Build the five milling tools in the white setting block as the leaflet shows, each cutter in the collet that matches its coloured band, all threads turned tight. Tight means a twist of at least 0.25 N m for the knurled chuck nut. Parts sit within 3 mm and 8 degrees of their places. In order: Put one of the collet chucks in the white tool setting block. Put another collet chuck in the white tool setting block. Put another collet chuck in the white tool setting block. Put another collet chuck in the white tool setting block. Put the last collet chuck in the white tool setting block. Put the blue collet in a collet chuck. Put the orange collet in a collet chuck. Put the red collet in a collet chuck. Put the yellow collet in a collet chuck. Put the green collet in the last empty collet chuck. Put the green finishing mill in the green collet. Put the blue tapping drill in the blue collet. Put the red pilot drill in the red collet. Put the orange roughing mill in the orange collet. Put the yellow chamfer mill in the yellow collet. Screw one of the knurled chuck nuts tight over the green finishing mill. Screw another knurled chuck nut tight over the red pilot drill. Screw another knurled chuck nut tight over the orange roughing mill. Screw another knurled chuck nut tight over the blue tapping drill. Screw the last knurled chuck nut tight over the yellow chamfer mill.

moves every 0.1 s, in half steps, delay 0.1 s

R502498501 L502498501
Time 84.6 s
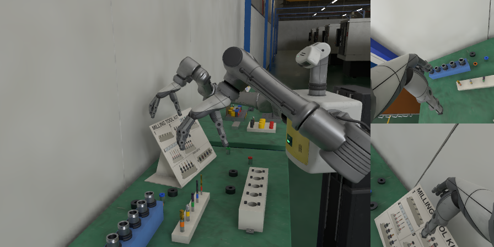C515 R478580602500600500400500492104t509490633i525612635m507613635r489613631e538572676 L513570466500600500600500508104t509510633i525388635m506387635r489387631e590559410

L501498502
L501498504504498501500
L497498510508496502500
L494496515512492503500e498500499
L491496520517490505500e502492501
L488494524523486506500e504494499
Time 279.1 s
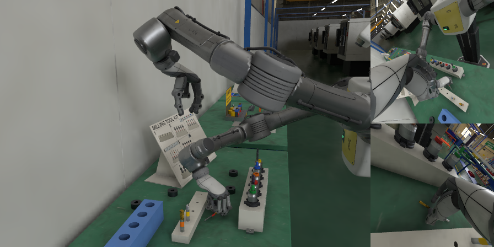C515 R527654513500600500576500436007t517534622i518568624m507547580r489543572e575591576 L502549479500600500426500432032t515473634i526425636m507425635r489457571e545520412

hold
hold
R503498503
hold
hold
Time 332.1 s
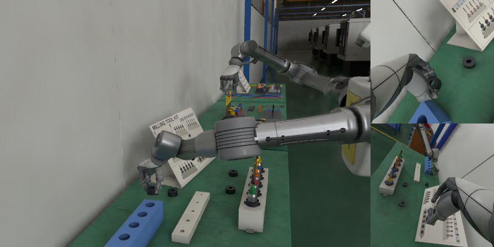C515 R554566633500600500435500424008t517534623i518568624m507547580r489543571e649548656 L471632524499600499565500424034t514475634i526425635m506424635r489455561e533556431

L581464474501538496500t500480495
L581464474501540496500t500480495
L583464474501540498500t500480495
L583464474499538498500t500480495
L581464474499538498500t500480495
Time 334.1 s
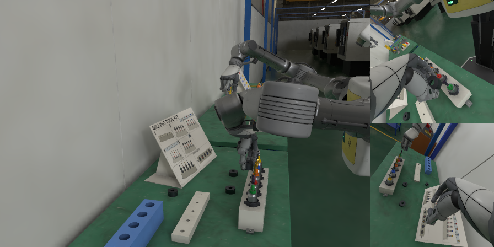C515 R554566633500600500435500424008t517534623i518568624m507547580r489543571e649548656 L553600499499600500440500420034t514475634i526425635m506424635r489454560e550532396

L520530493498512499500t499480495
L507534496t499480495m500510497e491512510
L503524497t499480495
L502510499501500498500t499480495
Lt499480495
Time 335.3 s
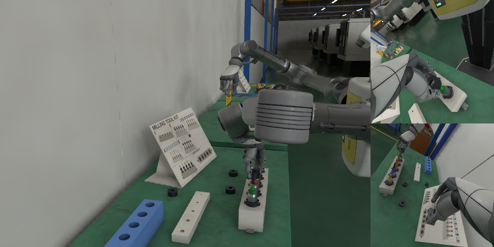C515 R554566633500600500435500424008t517534623i518568624m507547580r489543571e649548656 L556609498500600500435500424034t514475634i526425635m507424635r489454560e548536397

L503540495t498480495
L503544497t498480495
L502540499t498480495
L502534499t498480495
L502524499501500502500t498480495
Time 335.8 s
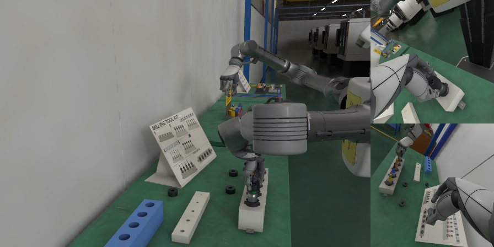C515 R554566633500600500435500424008t517534623i518568624m507547580r489543571e649548656 L556620497501600500435500424034t514475634i526425635m507424635r489454560e547543398

L503514497t498480495
Lt498480495
L501504496t498480495
Lt498480495
Lt498480495
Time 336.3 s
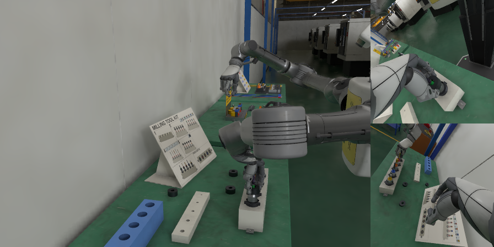C515 R554566633500600500435500424008t517534623i518568624m507547580r489543571e649548656 L556622497499600500435500424034t515474634i526425635m507423635r489454560e547544398

L501498498t498480495
Lt497480495
Lt497480495
Lt497480495
L502498499t497480495
Lt497480495
Lt497480495
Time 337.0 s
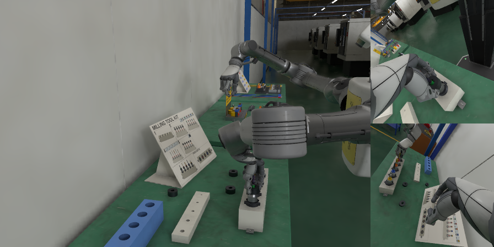C515 R554566633500600500435500424008t517534623i518568624m507547580r489543571e649548656 L556622498500600500435500424034t514475634i526425635m507424635r489454560e547544398

Lt497480495
Lt497480495
L503500497500524500500t497484496i499507499m500508498
L501504496500568500500t496487496i499506498m500506498
L501504498500600500500t496489497i499505499
L502502501498612499500t496490498i499504499m500505499e452524599
L502502501498614499500t496487497i500505499m500506498
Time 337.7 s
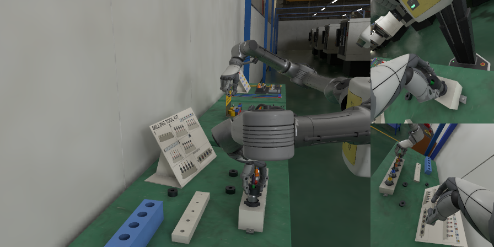C515 R554566633500600500435500424008t517534623i518568624m507547580r489543571e649548656 L556622497499600501406500466035t514475633i526425635m507424635r489454560e539548411

L502500501498614499500t497482496i499508498m500509498e462514608
Re496504499 L504500499498614499500t497481495
L504502499498614499500t497481495i499508498e476508599
Re490510499 L502502499498614499500t498490498i500504499m500504498e486496587
L504502499498614499500t500500501i501500500m500500499e490458593
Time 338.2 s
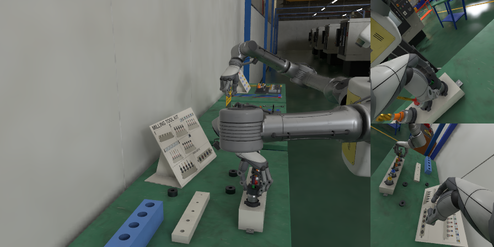C515 R554566633500600500435500424008t517534623i518568624m507547580r489543571e649547656 L555622497500600501422499563034t514475633i526425635m507424635r489454560e533549435

L502502499498582501500t500501500i500499500m500500499e497444574
L500502500498522501500m500499500
L501502498500464500500t500500499i499499500m500498500
L501502496500424500500i499499500m500498500e503502466
L501500498500402500500t500501500
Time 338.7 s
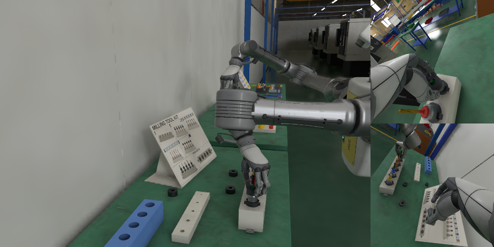C515 R554566633500600500435500424008t517534623i518568624m507547580r489543571e648548656 L556623498500600500441500580039t514477633i526423635m507422635r489454560e533542440

L501500498500396500500i500499500
L501498496502394501500
L501498496502394501500
L501498496502394501500i500498500m500499500r500502504
L501500496502394501500r500502505e533488412
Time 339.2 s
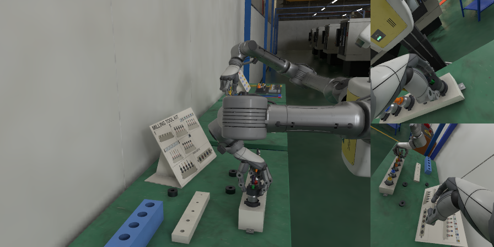C515 R554566633500600500435500424008t517534623i518568624m507547580r489543571e649548656 L555623498499600499400499499041t514479634i526422635m507421635r489454560e537543418

L503500497502410499500t500501500i500503500m500503500r500502511
L502496499502438499500
L502498499502458499500i500504500m500504500
L501500498502466501500t501491499i499502499r500500501
L502500499502466501500t502479496i499508498m499507498r500500497
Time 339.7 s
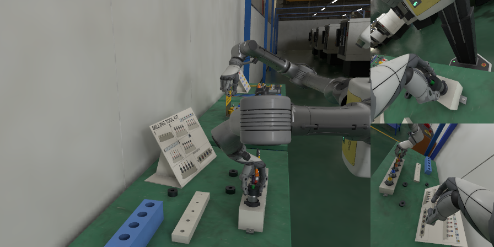C515 R554566633500600500435500424008t517534623i518568624m507547580r489543571e648549656 L556623498500600500420500439039t514479634i526424635m507424635r489456571e543540405

L503498497502464501500t503467491i498514496m499512495e514486479
L503498497500498500500t503467490i498516496m499513495r500500497
L503498497499556502500t503469490r500500497
L504500499500598500500t502474493i499514497m500511497r500500497e460526576
L504500501501612498500t500483496i499509498m500507498r500500497
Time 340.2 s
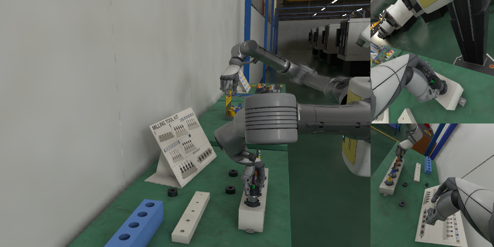C515 R554566633500600500435500424008t517534623i518568624m507547580r489543571e649548656 L555623497499600500415499448033t515474634i525424635m506426634r489456567e541541410

L504498499500614500500t500484496m500506498r500499497e460522599
L503498497500614500500t500486497i499507499m500504499r500499497
L503498497498614501500t500489498i500506499m500503499r500499497e473508605
L502498499498614501500t499490498r500499497
L502498499498614501500t500495499i500503499m500502499r500500499e486504585
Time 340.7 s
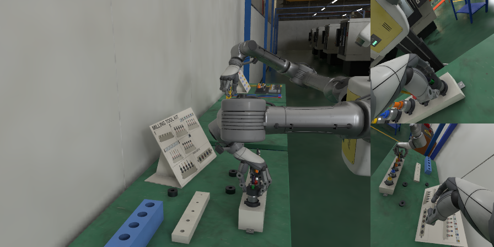C515 R554567633500600500435500424008t517534623i518568624m507547580r489543571e649548656 L555623498500600501411500546035t514476634i526424635m506425635r489455562e533544434

L502498499499612502500t500499500i499500500m500501500r500500502
L501498498499564502500t500501500i499500500m500500499
L501498498498478501500i499500500m500499500e501496498
L501500496499412502500t500501500i500500499
L501500496500390500500t500501500i500499500m500499500e509498432
